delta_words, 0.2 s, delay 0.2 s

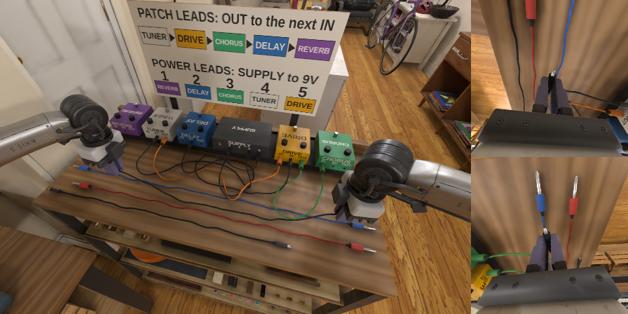R 259 449 236, 0 100 0, -13 0 -99, 9. L -342 448 377, -1 100 -7, 31 7 95, 9. Base. Camera 518, 0 73 68, 100 0 0

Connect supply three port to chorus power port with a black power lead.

R right 16 up 21 away 77 ccw 25 close 9 L right 74 up 21 away 67 tipaway 1 cw 27 tipright 1 close 9 B500500500
